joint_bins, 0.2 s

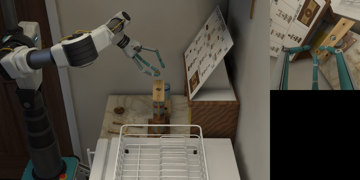R joints 116 27 -102 109 -116 72 83, 628 15 310, 70 8 -71, -71 -7 -70, 32, tips 0 -28 199, 17 10 201, -15 10 200. Torso joints 323. Base. Camera 648 -1399 1134, -8 83 -55, 100 6 -4

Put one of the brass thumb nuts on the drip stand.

129 131 128 128 128 128 126 24 128 128 128 128 128 128 128 128 128 128 128 128 128
